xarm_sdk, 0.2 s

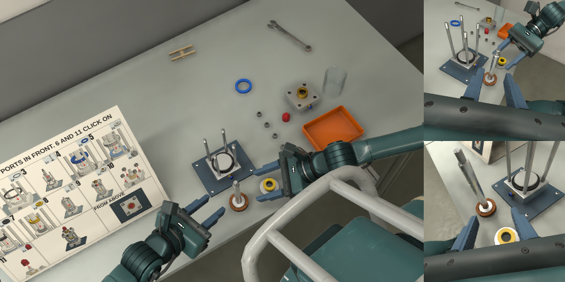R 381 -58 56, 36 74 -57, 90 -43 1, 57. L 361 78 144, 31 -82 -47, -94 -35 -1, 35. Base. Camera 43 138 1019, 46 -14 -88, -47 -88 -11
right.set_servo_cartesian([381.1, -58.1, 55.7, 179.2, -55.5, 65.3])
right.set_gripper_position(444)
left.set_servo_cartesian([361.3, 77.5, 144.1, -179.4, -61.7, -69.9])
left.set_gripper_position(272)
base.move(0.0, 0.0, 0.0)

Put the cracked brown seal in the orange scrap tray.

right.set_servo_cartesian([377.7, -26.9, 59.1, 179.8, -47.0, 69.8])
left.set_servo_cartesian([361.3, 77.5, 144.1, -179.2, -61.7, -70.1])
base.move(0.0, 0.1, 0.0)
